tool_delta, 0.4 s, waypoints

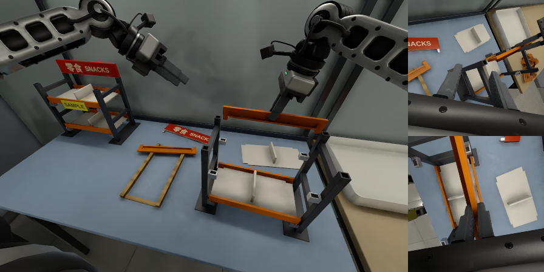R 187 237 381, -21 97 6, 28 0 96, 7. L -68 168 448, 72 68 15, 53 -40 -75, 46. Base. Head 24 39. Camera 546, 0 63 77, 100 0 0

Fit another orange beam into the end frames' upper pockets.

R487500560500499500493 L500500500 B500500500
